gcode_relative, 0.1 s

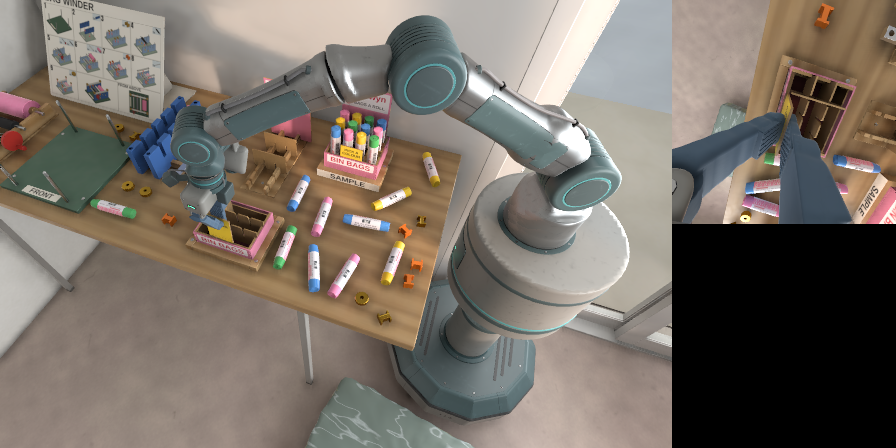R 696 269 123, 9 -1 -100, -1 -100 1, 2. Base. Camera 293 681 827, 18 -56 -80, -94 -34 2

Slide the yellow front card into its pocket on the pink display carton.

G91 G1 X0.2 Y1.3 Z-0.4 A0.0 B0.0 C0.0 S0.0
